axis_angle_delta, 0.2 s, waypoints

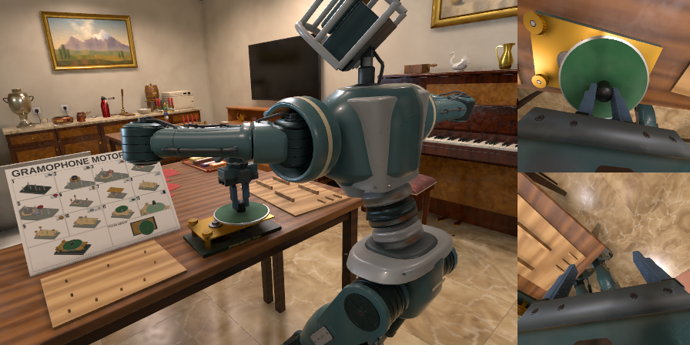R 268 -370 974, -1 0 -100, -57 -82 0, 101. L 329 182 905, 1 -1 -100, -9 -100 0, 26. Base. Camera -442 705 1272, 76 -59 -28, -63 -78 -6

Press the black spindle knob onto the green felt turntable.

right position: 0.0 0.0 0.0
left position: -0.1 0.0 0.2; rotation: -0.17 0.98 0.05 0.4; gripper: 0.0
base: 0.0 0.0 0.0
